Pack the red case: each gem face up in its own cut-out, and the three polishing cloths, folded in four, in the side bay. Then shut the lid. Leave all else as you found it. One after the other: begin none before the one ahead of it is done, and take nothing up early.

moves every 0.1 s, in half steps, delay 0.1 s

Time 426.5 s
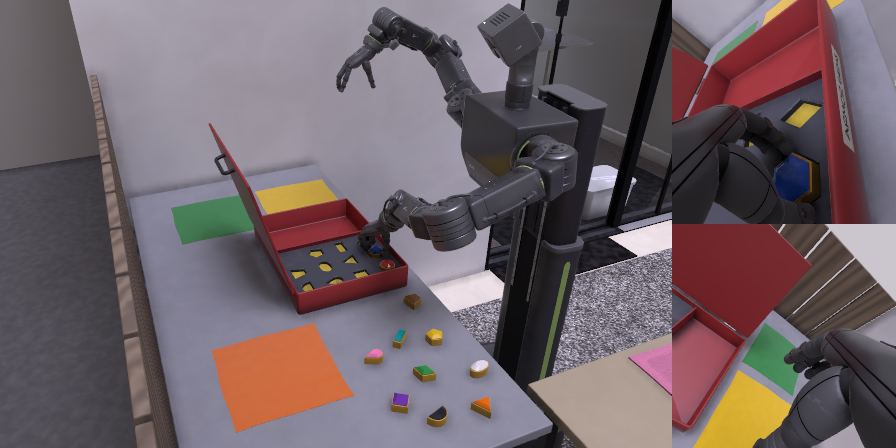C531 R515630667500600500404500474080t513490603i518589604m503589605r489590602l476588586e588620718 L526723588501600500578499438044t512490605i520433605m505432605r491464548l481466544e557654504

hold
Lr500500502l500500501
hold
Ll501500501
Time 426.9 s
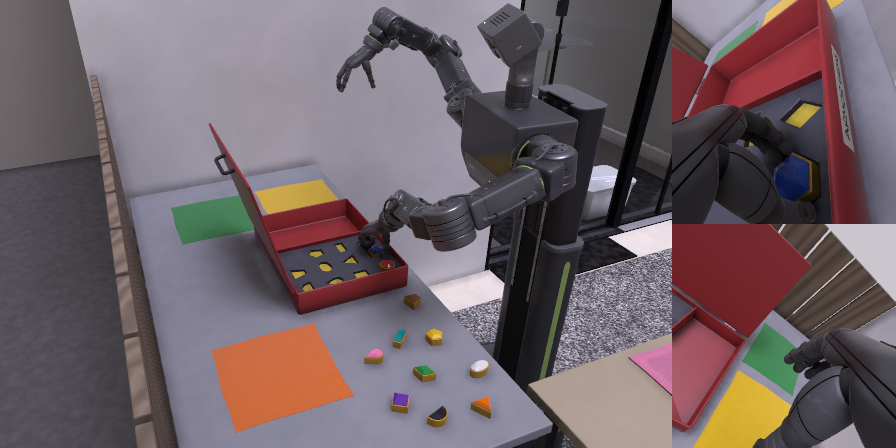C531 R515630667500600500404500474080t513490603i518589604m503589605r489590602l476588586e588620718 L526723588501600500578499438044t512489605i520433605m505432605r491466553l481467547e557654504

Lr500500502l501500501
L502500499l500500501
L504482495l500500501
L508462487r500500501l500500501e504466485
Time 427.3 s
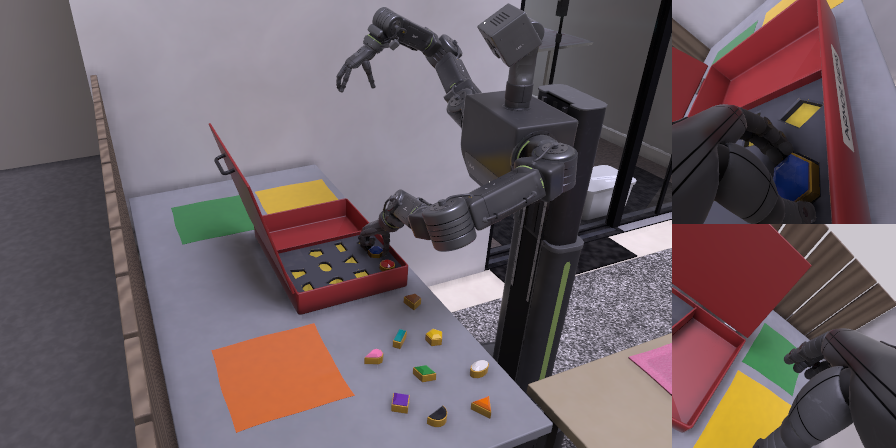C531 R515630667500600500404500474080t513490603i518589604m503589605r489590602l476588586e588620718 L526723588501600500578499438044t512489605i520433605m505432605r491466554l482467549e557654504

L515442467e517452463
L524430445500498500500r500501501e532438442
L533436421e552442422
L540446403500494500500e568446413
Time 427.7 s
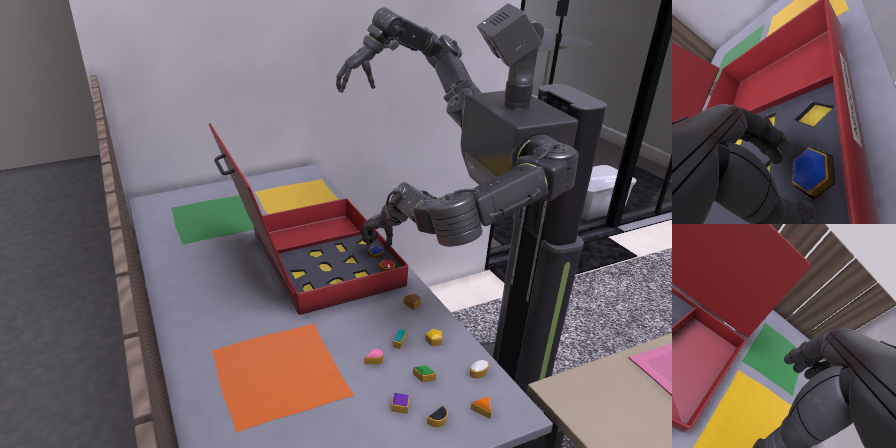C531 R515630667500600500404500474080t513490603i518589604m503589605r489590602l476588586e588620718 L528713582500600500579500438044t512489605i520433605m505432605r491466556l482467549e561646497

L545462392500490500500
L547474386500484500500t500503500i500497500m500497500
L549488382500478500500t500505500i500495500m500495500
L549496382500474500500i500495500
